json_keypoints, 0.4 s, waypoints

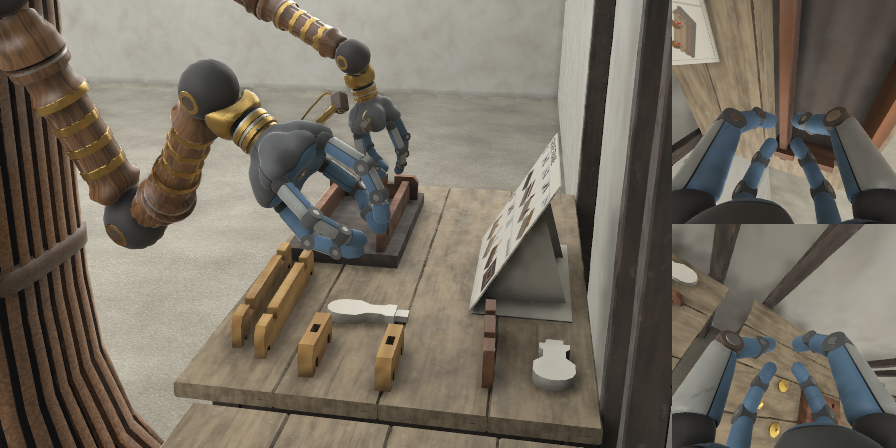R 680 -398 1122, 80 -21 -57, -24 -97 1, 40, tips 0 -30 179, 30 0 179, 0 30 178, -30 0 178. L 549 603 929, 31 13 -94, -63 -72 -30, 38, tips 0 29 179, 28 0 178, -1 -28 178, -28 -1 179. Base. Camera 883 -1448 1500, -21 92 -33, 97 22 0
{"right": {"points": [584.7, -372.6, 1190.1, 687.7, -368.8, 1121.9, 673.1, -426.7, 1122.7], "thumb": [0.0, -29.6, 178.6], "index": [29.7, -0.1, 178.8], "middle": [0.2, 29.8, 178.4], "ring": [-29.6, -0.3, 178.5]}, "left": {"points": [512.3, 588.3, 1041.8, 531.1, 582.5, 920.0, 567.2, 624.1, 937.2], "thumb": [0.0, 28.7, 178.8], "index": [28.5, 0.2, 178.3], "middle": [-0.5, -28.5, 178.5], "ring": [-28.2, -0.6, 178.8]}, "base": [0.0, 0.0, 0.000]}

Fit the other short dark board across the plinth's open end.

{"right": {"points": [584.4, -372.7, 1190.3, 687.4, -368.9, 1122.1, 672.8, -426.8, 1122.8], "thumb": [0.0, -28.8, 178.1], "index": [29.2, 0.6, 178.4], "middle": [0.1, 29.4, 178.4], "ring": [-29.5, -0.2, 178.4]}, "left": {"points": [537.9, 452.3, 1026.2, 596.1, 447.2, 917.2, 624.3, 491.0, 946.7], "thumb": [0.0, 29.5, 178.9], "index": [29.2, 0.1, 178.5], "middle": [-0.2, -29.6, 178.9], "ring": [-29.5, -0.2, 179.0]}, "base": [0.1, 0.1, 0.000]}
